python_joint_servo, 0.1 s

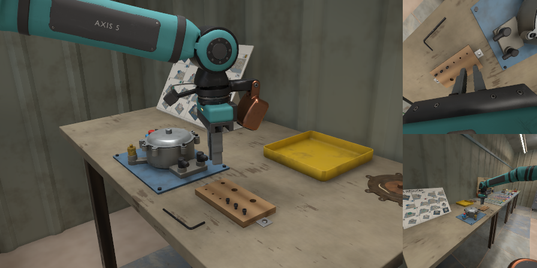R joints 26 10 97 0 74 3, 665 -302 87, 0 0 -100, 48 88 0, 15. Base. Camera 194 -791 383, 62 70 -34, 74 -68 -5
arm.servo_j([0.457, 0.176, 1.688, -0.001, 1.288, 0.046])
arm.gripper.move(0.015)
base.move(0.000, 0.000, 0.000)

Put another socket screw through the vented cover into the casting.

arm.servo_j([0.550, 0.178, 1.715, -0.002, 1.259, -0.355])
